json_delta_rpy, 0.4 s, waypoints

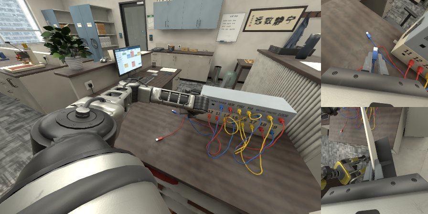R 453 -324 328, 4 58 -81, 77 -54 -35, 4. L 497 393 122, 38 60 -70, 84 -54 0, 14. Base. Head 55 35. Camera 91 72 501, 47 67 -57, 82 -57 0

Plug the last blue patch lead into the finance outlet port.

{"right": {"position": {"x": -0.5, "y": 0.1, "z": 1.7}, "rotation": {"roll": 0.3, "pitch": 0.3, "yaw": 0.0}, "grip": 0.00}, "left": {"position": {"x": 25.2, "y": -81.1, "z": 31.8}, "rotation": {"roll": -0.1, "pitch": 0.2, "yaw": -25.0}, "grip": 0.00}, "base": {"forward": 0.1, "left": 0.0, "turn_left": 0.0}}
